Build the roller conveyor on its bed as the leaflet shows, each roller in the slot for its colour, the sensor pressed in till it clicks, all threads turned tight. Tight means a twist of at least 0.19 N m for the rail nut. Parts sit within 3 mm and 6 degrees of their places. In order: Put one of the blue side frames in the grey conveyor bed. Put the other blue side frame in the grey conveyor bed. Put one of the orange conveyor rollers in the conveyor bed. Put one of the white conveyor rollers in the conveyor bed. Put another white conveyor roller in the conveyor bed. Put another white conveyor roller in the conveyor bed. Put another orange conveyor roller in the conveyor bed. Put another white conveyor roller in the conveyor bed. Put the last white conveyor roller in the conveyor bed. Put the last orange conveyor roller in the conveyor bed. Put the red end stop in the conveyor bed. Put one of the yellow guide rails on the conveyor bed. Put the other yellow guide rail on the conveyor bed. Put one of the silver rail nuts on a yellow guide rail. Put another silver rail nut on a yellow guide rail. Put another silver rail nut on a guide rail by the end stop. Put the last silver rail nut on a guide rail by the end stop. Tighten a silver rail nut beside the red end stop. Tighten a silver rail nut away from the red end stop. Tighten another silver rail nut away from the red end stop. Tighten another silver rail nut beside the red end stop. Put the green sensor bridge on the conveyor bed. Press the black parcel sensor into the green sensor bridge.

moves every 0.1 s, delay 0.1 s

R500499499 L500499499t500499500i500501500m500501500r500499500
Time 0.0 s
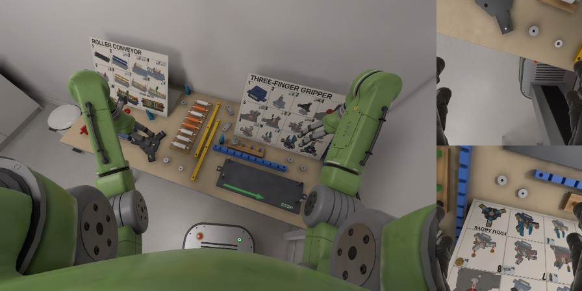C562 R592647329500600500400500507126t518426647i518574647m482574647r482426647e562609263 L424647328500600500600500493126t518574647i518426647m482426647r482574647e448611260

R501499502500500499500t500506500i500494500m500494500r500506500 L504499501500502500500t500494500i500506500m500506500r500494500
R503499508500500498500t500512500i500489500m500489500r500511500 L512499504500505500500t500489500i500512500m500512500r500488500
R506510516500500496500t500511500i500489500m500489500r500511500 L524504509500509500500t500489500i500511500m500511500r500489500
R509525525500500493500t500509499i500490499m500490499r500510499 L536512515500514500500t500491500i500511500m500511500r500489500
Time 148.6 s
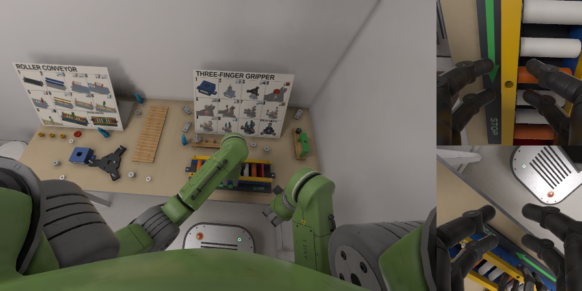C562 R549664273500600500424500435026t518479646i518521647m482521646r482479646e553624200 L513689310501600498506502600032t518524646i518476646m482477646r482524646e460634254

L500485500
L497479501
L492480504
L480483511500499501500
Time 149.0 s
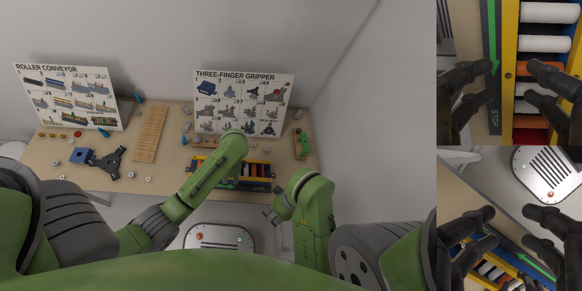C562 R549664273500600500424500435026t518479646i518521647m482521646r482479646e553624200 L512683310501600499506501600033t518524646i518476646m482476646r482525646e460633255

L466486520500497501500
L454489528500495500500
L446491532500495500500
L442493532500495501500
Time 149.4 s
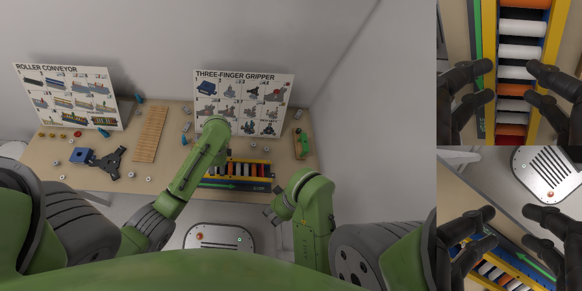C562 R549664273500600500424500435026t518479646i518521647m482521646r482479646e553624200 L497678319502600499501501600033t518524646i518476646m482476646r482525646e458631255

L441495531500494501500
L440496530501493501500
L439496528501493501500
L438496525501493502500
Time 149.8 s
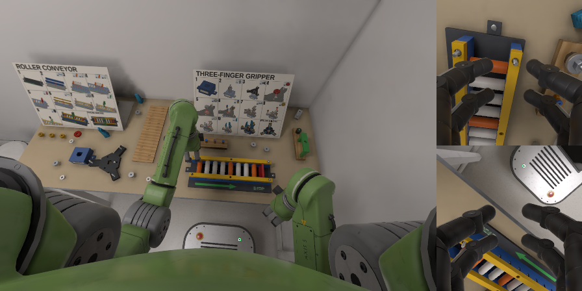C562 R549664273500600500424500435026t518479646i518521647m482521646r482479646e553624200 L472676332502600499493501600033t518524646i518476646m482476646r482525646e456630259

L437497521501492502500
L435499515501491501500
L434500509501491501500
L434501503501491501500
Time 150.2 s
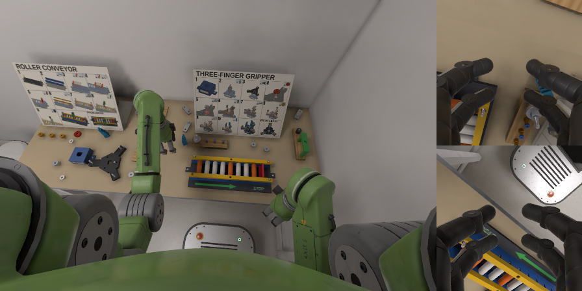C562 R549664273500600500424500435026t518479646i518521647m482521646r482479646e553624200 L446675339502600499481501598033t518524646i518476646m482476646r482525646e452630265

L433501499500490502500
L433502496500490502500
L433503494501491502500
L435503493501492501500
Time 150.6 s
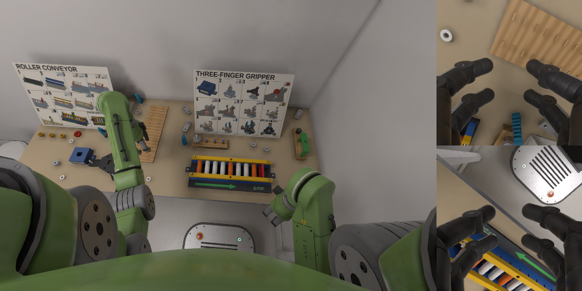C562 R549664273500600500424500435026t518479646i518521647m482521646r482479646e554624200 L418676339501600499468501595033t518524646i518475646m482476646r482525646e445630269

L437503492500492501500
L446502493500493501500
L459502495501495502500
L474501496501497502500
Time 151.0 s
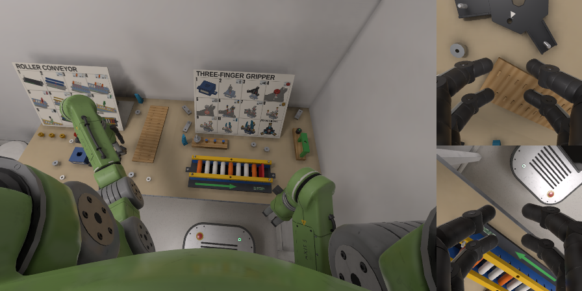C562 R550664273500600500424500435026t518479646i518521647m482521646r482479646e554624200 L394677336502600500458501591033t518524646i518475646m482476646r482525646e436629273

L489499498
hold
Le499505502
hold
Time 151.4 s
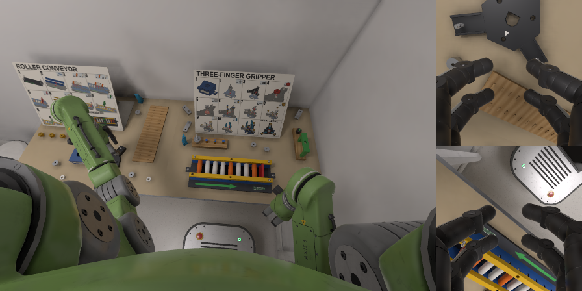C562 R549664273500600500424500435026t518479646i518521647m482521646r482479646e554624200 L389677335500600500456500590033t518524646i518475646m482476646r482525646e433628274

hold
hold
B500502500
B499509500
B497520500
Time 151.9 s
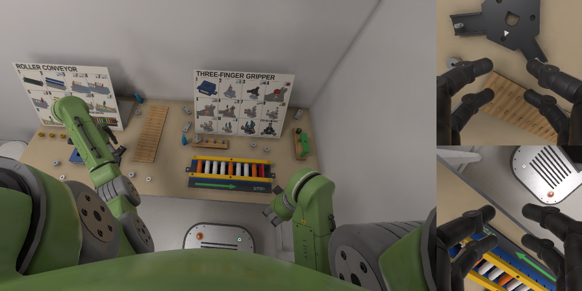C562 R549664273500600500424500435026t518479646i518521647m482521646r482479646e554624200 L389677335500600500456500590033t518524646i518475646m482476646r482525646e433629274

B495531500
B494540500
B493548500
L497501499 B493554500
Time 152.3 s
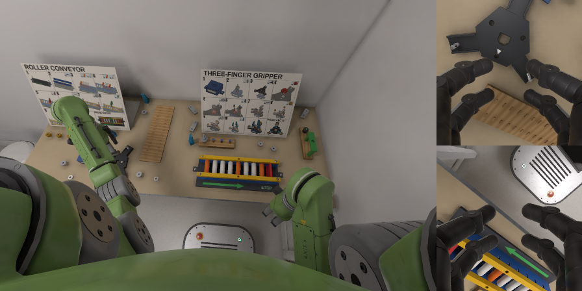C562 R548664273499600500424500435026t518479646i518521647m482521646r482479646e552624200 L388677335500600500456500590033t518524646i518475646m482476646r482525646e431629274

B492558499
B492560499
B492560500
B492558500
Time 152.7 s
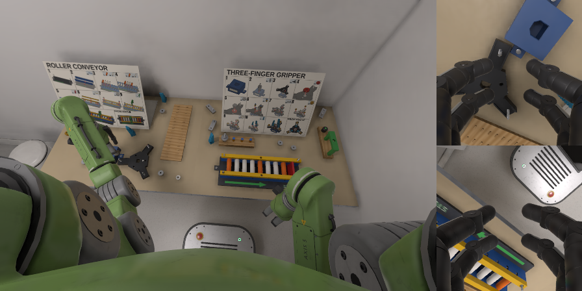C562 R549664273500600500424500435026t518479646i518521647m482521646r482479646e554624200 L389677335500600500456500590033t518524646i518475646m482476646r482525646e433629274

B492555500
B493549500
B494541500
B496531499
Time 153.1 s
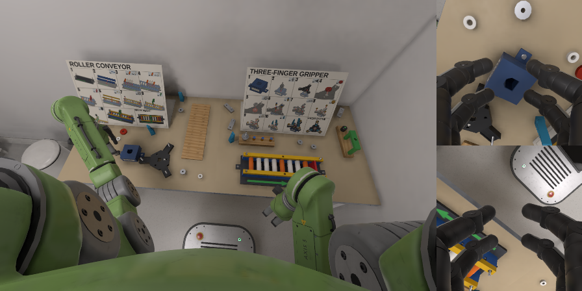C562 R550664273500600500424500435026t518479646i518521647m482521646r482479646e555624200 L390678335500600500456500590033t518524646i518475646m482476646r482525646e434629274

B497521500
B499511500
hold
hold
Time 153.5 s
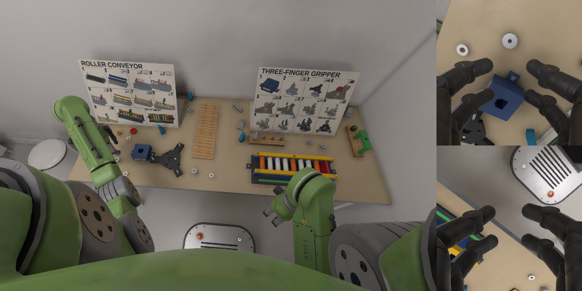C562 R551664273500600500424500435026t518479646i518521647m482521646r482479646e555624200 L391678335500600500456500590033t518524646i518475646m482476646r482525646e435629274

hold
hold
hold
L496508498
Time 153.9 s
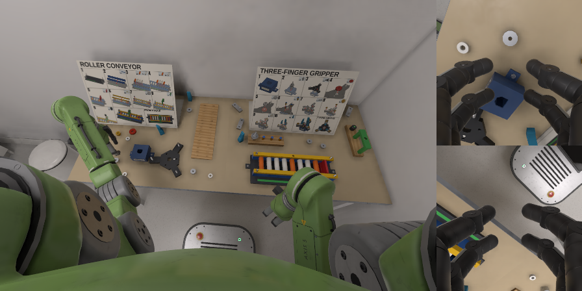C562 R549664273500600500424500435026t518479646i518521647m482521646r482479646e553624200 L389677335500600500456500590033t518524646i518475646m482476646r482525646e432629274

L495518497
L495529498
L497535499500499500500
L499535498
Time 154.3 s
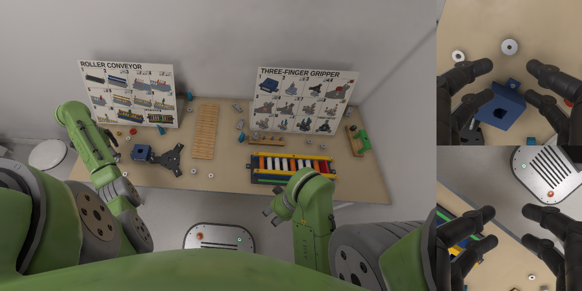C562 R550664273500600500424500435026t518479646i518521647m482521646r482479646e554624200 L388684335500600500456500590033t518524646i518475646m482476646r482525646e433631273

L500530498
L500524499
L501518499
L501509499
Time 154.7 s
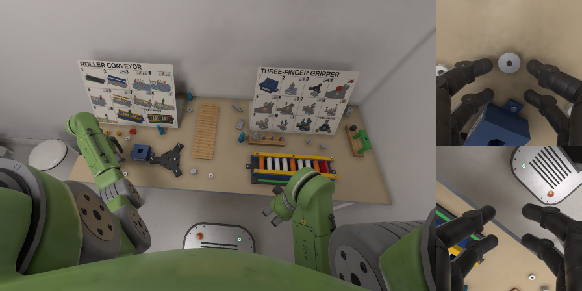C562 R550664273500600500424500435026t518479646i518521647m482521646r482479646e554624200 L387698335501600500456501590033t518524646i518475646m482476646r482525646e433634273

hold
hold
hold
hold
Lt500498500i500502500m500502500r500498500
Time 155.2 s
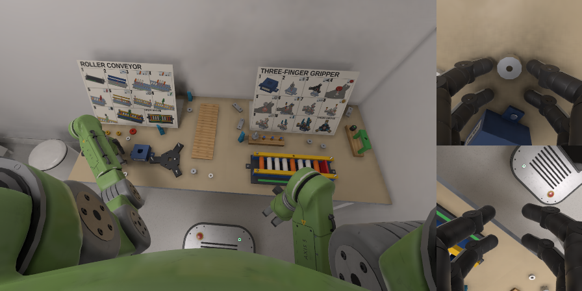C562 R549664273500600500424500435026t518479646i518521647m482521646r482479646e554624200 L387700335500600500456500590033t518524646i518475646m482476646r482525646e433635273

Lt500493500i500508500m500508500r500493500
Lt500489500i500511500m500511500r500489500
Lt500499500i500503500m500503500r500498500
Lt500495498i500509496m500508497r500492497
Lt500489495i500518492m500515493r500485493
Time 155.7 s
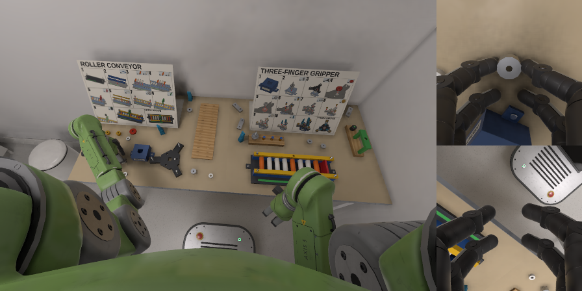C562 R549664273500600500424500435026t518479646i518521647m482521646r482479646e554624200 L387700335500600500455500590022t518519647i518481647m482484646r482517646e433635273

L500498499t500485494i500521491m500519492r500481492
L500489499t500485494i500519492m500512494r500488495
L501479500t500486495i500518494m500507498r500493498
L504469500500499500500t500491497i500511497m500500501r500500501
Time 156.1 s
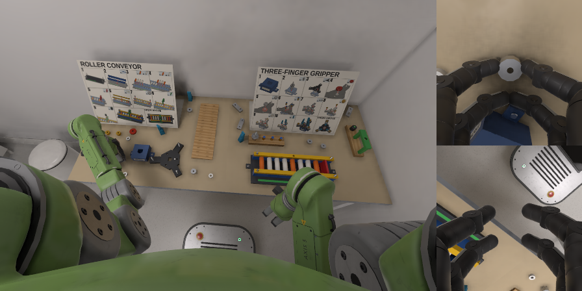C562 R550664273500600500424500435026t518479646i518521647m482521646r482479646e554624200 L387699334500600500455500590018t518518646i518483645m482495642r482506641e433634273

L508464500500496500500t500490497i500514496m500502500r500498500
L516464502500491500500t500489496i500517493m500505497r500495498
L526470504500486500500t500487495i500520492m500508496r500492496
L538476506500479499500t500485494i500522491m500509495r500491495
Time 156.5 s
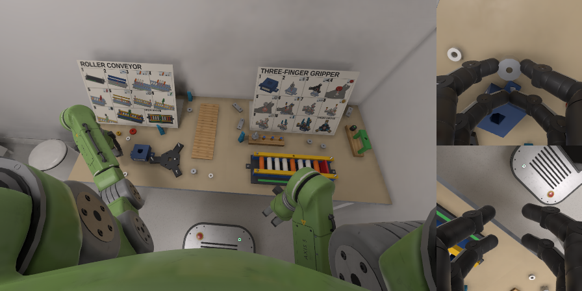C562 R550664273500600500424500435026t518479646i518521647m482521646r482479646e554624200 L390685335500600501450499587019t518517646i518483646m482494643r482507643e435632272

L548482507499473499500i500522490m500510495r500490495
L555488506499469499500
L559493505499467499500t500484494
L561497504500467499500t500489496i500516494m500511496r500490496
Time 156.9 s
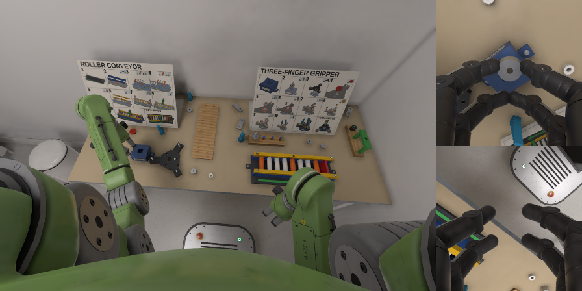C562 R549664273500600500424500435026t518479646i518521647m482521646r482479646e554624200 L408677338499600501423499563004t518511644i518491643m482496641r482505641e442629270

L561499503500467499500t500492497m500511495r500489495
L559500501500468499500t500506504i500491506m500491505r500508505
L539500499500479499500
L516501499
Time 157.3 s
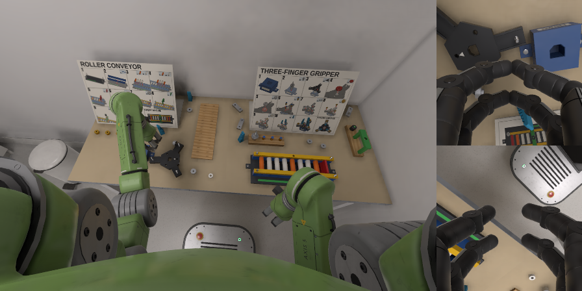C562 R549664273500600500424500435026t518479646i518521647m482521646r482479646e554624200 L433676340499600500402499522000t519509644i518495643m482494643r482507643e449627265

Li500496501
hold
L500500500500500500500
Lm500499500r500501500
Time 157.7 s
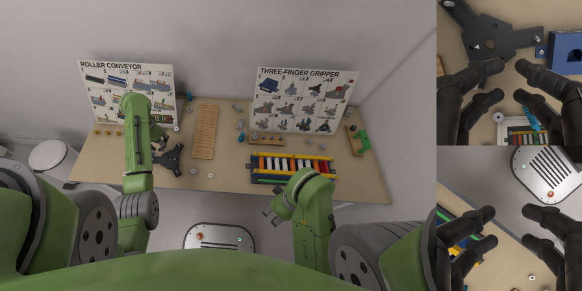C562 R549664273500600500424500435026t518479646i518521647m482521646r482479646e554624200 L437677340499600500401499515010t519513647i518487647m482487647r482513647e450626265

L501496501500495500500t500506500i500494500m500494500r500507500
L502493504500489500500t500512500i500489500m500489500r500512500
L504493509501480500500t500510500i500490500m500490500r500510500
L506496513501471500500
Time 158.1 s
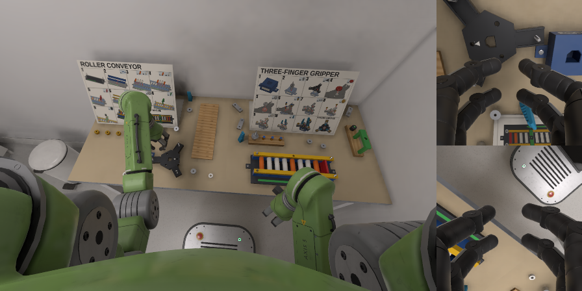C562 R549664273500600500424500435026t518479646i518521647m482521646r482479646e554624200 L437675341499600500400499507021t519519647i518482647m482482647r482519647e450625266

L507499515500464500500
L507501515500461499500
L507502515501460500500
L507503515502460500500
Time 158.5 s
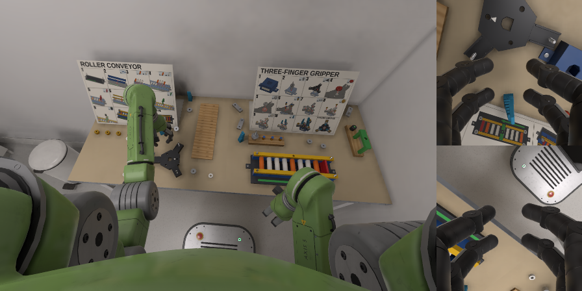C562 R549664273500600500424500435026t518479646i518521647m482521646r482479646e554624200 L440675347499600500408499460033t519525647i518476647m482476647r482524647e450622271

L506504513501461500500
L506503512501461499500
L506503512501460499500
L506503511501460499500
